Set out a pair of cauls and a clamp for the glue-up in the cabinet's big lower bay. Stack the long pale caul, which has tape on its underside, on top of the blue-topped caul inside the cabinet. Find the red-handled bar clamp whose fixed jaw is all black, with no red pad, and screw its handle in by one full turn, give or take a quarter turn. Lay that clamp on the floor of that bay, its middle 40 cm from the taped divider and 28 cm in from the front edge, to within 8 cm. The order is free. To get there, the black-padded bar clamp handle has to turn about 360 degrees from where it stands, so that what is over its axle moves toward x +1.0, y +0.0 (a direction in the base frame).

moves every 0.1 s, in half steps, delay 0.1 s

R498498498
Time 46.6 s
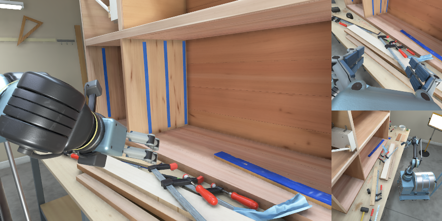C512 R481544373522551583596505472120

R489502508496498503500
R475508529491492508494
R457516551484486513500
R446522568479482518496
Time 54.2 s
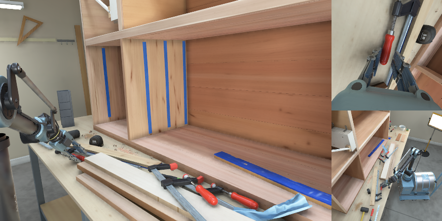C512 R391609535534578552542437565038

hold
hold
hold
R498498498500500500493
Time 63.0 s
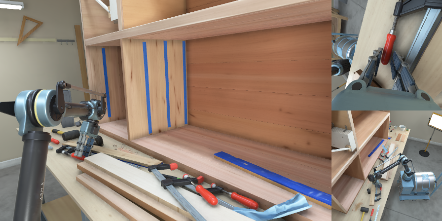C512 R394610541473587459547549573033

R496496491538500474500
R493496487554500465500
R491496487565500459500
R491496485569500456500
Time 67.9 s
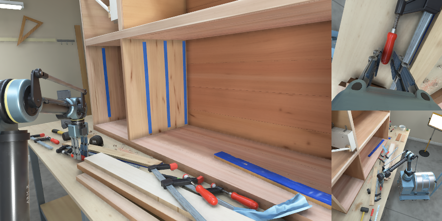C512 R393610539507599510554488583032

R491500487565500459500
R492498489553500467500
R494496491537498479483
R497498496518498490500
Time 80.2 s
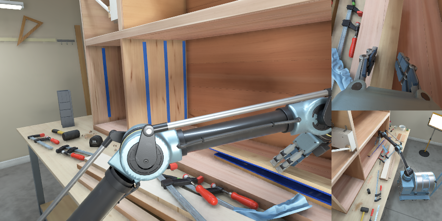C512 R602588439466578553584500554062

R499518496
hold
hold
hold
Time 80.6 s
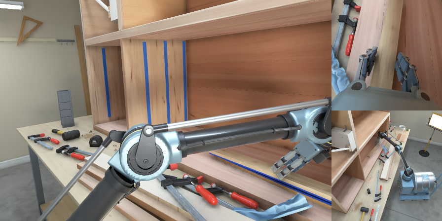C512 R603592439466578553584500554062

R500496498
hold
hold
R498496498
R498498498500500500520
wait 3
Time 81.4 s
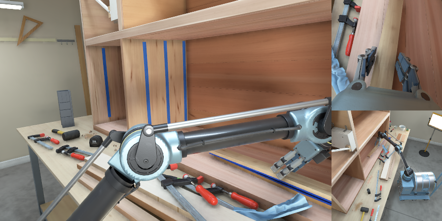C512 R602592439466578553584500554081

R498490498
R492470502
R481446508
R467430517
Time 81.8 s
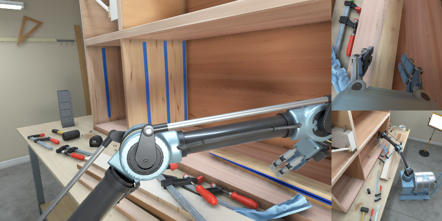C512 R602590439466578553584500554082

R446434527500498498500
R424462539500496498500
R408484549502494500497
R404496551502492500500
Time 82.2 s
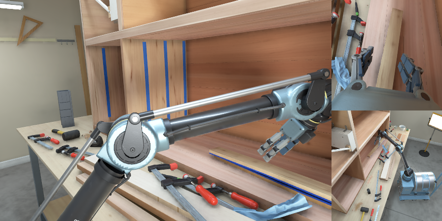C512 R591578445466579552584500555082

R404498551500492500500
R406500551498494500500
R406500551500494500497
R404500551500492500500
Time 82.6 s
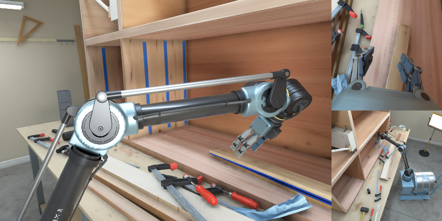C512 R569578458464579550581500559077

R404498549500492502500
R406498549500494502500
R406500549500494500497
R406500551500492500500
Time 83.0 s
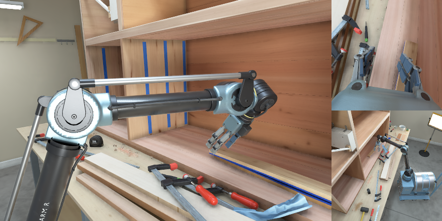C512 R548578470461579548578500563074

R404498551500492500500
R406498551500494500500
R406498551500494500496
R406498551500494502500
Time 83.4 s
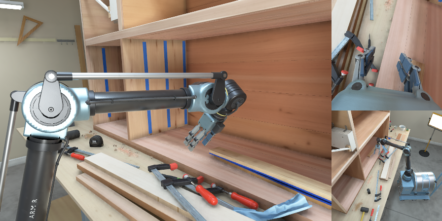C512 R528579481459579546574500567070

R404498549502494502500
R406500549502494500500
R406500551500492500497
R406498553500492500500
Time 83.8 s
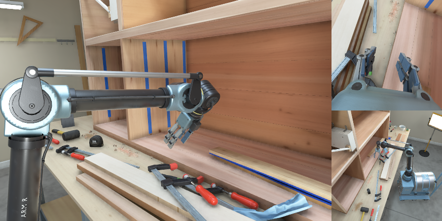C512 R508579492457579544571500570067

R406498553502494502500
R404498551502494502500
R406498551500494500497
R406496551500494500500
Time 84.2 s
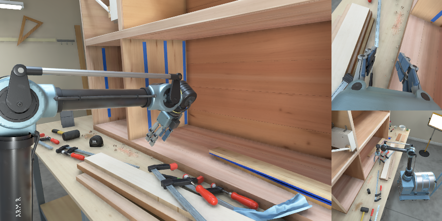C512 R488580504455579541568500574064

R406498553502494502500
R406498551502492502500
R406498551500492502497
R404498553500494500500
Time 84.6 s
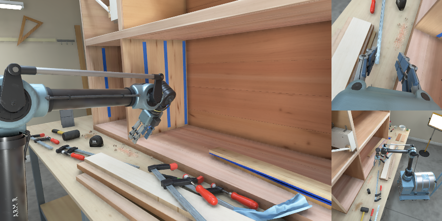C512 R470580514453579539564500577063

R404498553500494500500
R404498553502494502500
R407500555502494502497
R406498553500494502500
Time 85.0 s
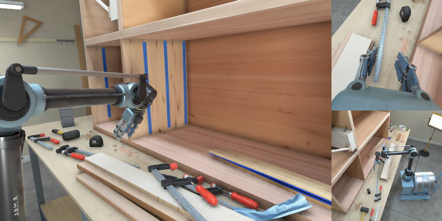C512 R447580527451579537560500580058

R406498553500494500500
R406502553502494500500
R406508553502494502497
R408516552500494502500
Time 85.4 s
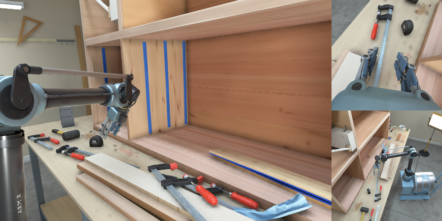C512 R427581538450580534556500583055

R410524552
R412534550
R415540547502500502497
R423542545
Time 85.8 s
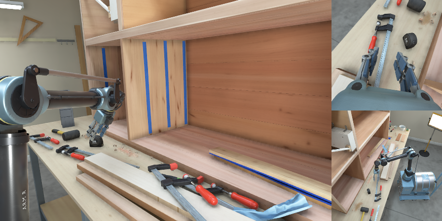C512 R408588549449580533555500584052

R434540537
R451530530
R467518519
R485508509500500500500
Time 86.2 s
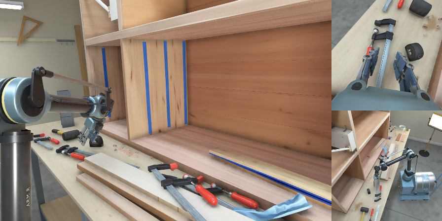C512 R396595556449579533555500584051

hold
hold
hold
hold
R489516504500502500492
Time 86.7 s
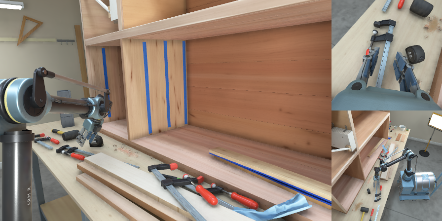C512 R395597557449579533555500584051

R482532510500504500488
R482540510500504500500
R489538504500502500486
R494534503
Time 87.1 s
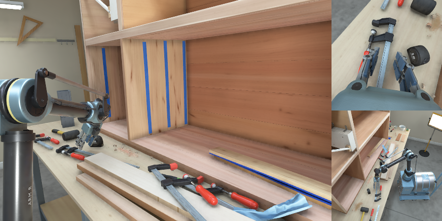C512 R392603559450579534556500583051

R498528500
R498516498
hold
hold
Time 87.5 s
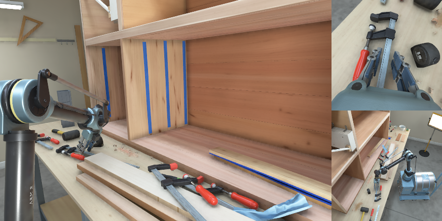C512 R391609559449579535556500583037

hold
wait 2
R500498498500502500463
hold
hold
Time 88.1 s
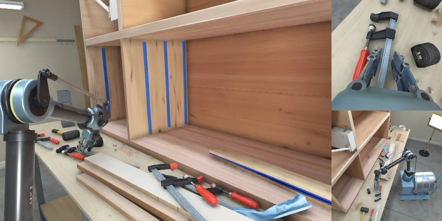C512 R391609559450579535557500582028

hold
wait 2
R498486498
R498466498
R500444498
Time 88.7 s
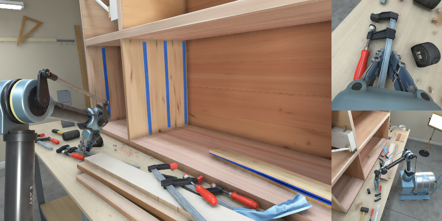C512 R391609559450579535557500582021

R500426498
R501420496
R499428496
R499450496
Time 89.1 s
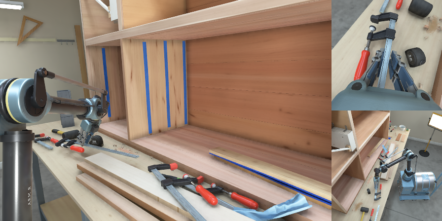C512 R391594559450580535557500582021

hold
R500490498
hold
hold
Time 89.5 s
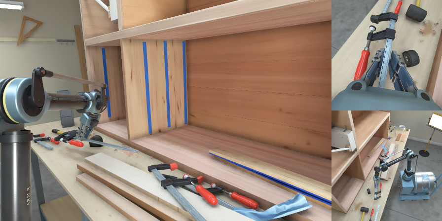C512 R391590559450579535557500582021

R516476489
R536458477
R559444466
R570442460
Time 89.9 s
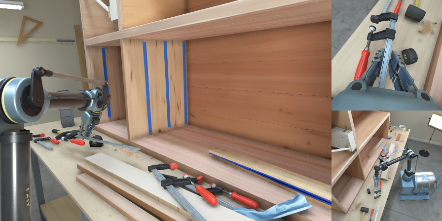C512 R396586557450579535557500582021

R583452453500504500500
R592468450500508500500
R598482446500512500500
R598490446498512500500
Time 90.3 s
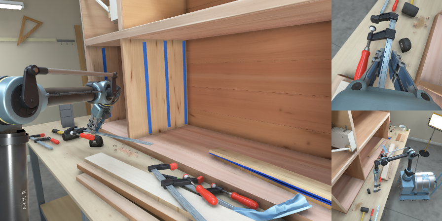C512 R415578547451579537560500580021

R597494444498512500500
R598494446498510500500
R600494446500510498500
R600496448500512498500
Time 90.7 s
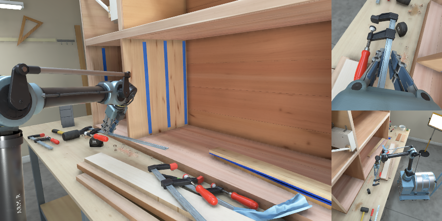C512 R433578537453579540565500576021

R600494450498512500500
R603494455498512500500
R607494465498512498500
R609496473500512498500
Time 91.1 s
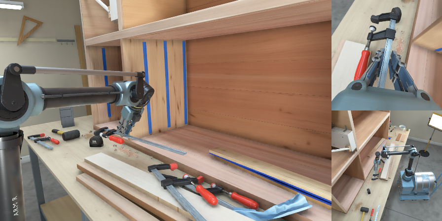C512 R458578526457579544572500570021

R611496485500512500500
R611496493498512500500
R611496505498512500500
R611498513500512500500
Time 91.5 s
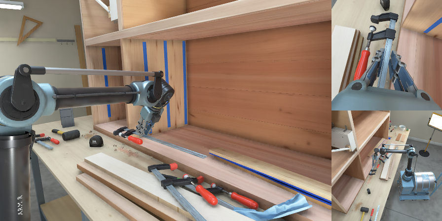C512 R478578524461579547577500564021

R610498523500512500500
R606498532500512500500
R602498543500512500500
R599498550500510500500
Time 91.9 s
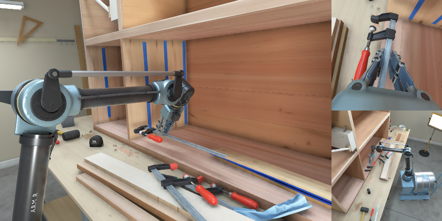C512 R504579530465579550582500557021

R597498557500510500500
R595498559500510500500
R595498559502510500500
R595498561502510500500
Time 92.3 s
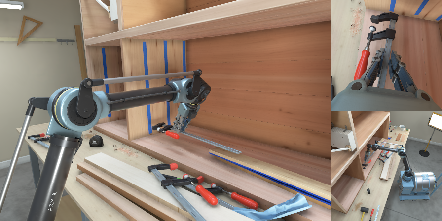C512 R525579542469580552586500551021

R593498561502510502500
R591500560500510502500
R586502557500508500500
R580504554502508500500
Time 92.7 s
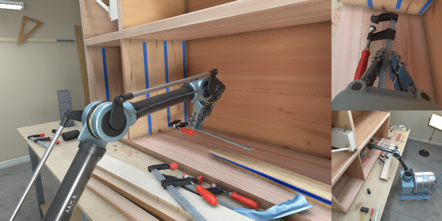C512 R542580553472580554589500546021

R566522544
R547552534502504502500
R529564521
R514556509500502500500
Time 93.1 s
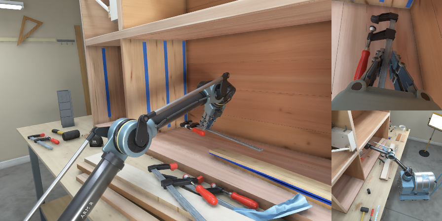C512 R557587563474579555591500542021

R506540501
R502532498
R499518496
R497502496
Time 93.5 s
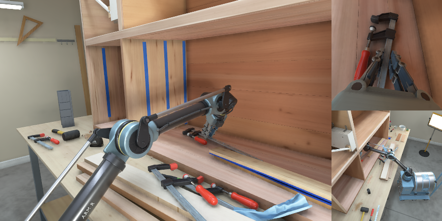C512 R559599565475579556591500541021

R500498498
hold
R499494496500500500500
hold
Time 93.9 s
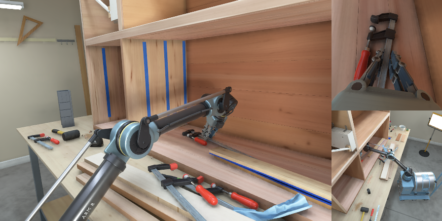C512 R559600565474579555591501541021

hold
hold
hold
R499492496500500500500
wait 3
R498498498500500500512
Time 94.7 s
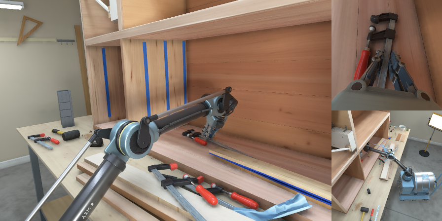C512 R559600565474579555591501541021

hold
hold
hold
R500490498
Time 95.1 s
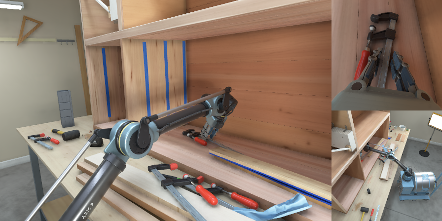C512 R559600565474579555591501541033

R500472498502500498500
R497452496501500496510
R493430493
R482420483500500500529
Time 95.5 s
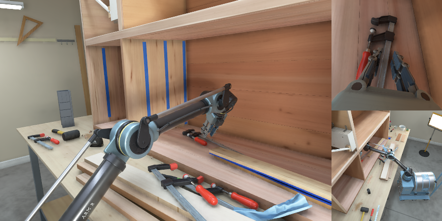C512 R559594565475579555591500541037

R464424462
R451436444502500500537
R442446434
R442454432500500500534
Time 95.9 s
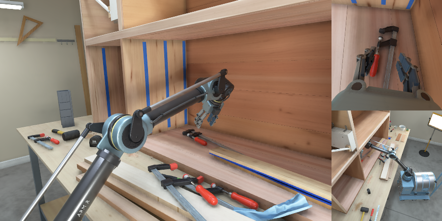C512 R551578556475579556591499541087

R445458435
R453464446500500500520
R463472458
R476480470
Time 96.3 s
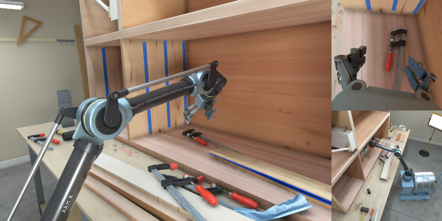C512 R541571545476579556591499541118

R489490484
hold
hold
hold
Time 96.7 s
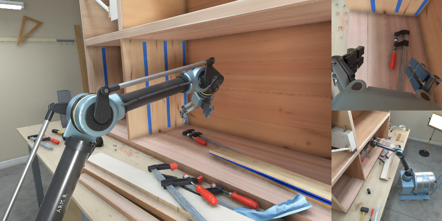C512 R538569541475579556591499541120

hold
hold
hold
hold
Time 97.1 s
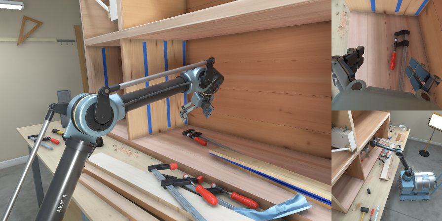C512 R538569541475579556591499541120

hold
hold
hold
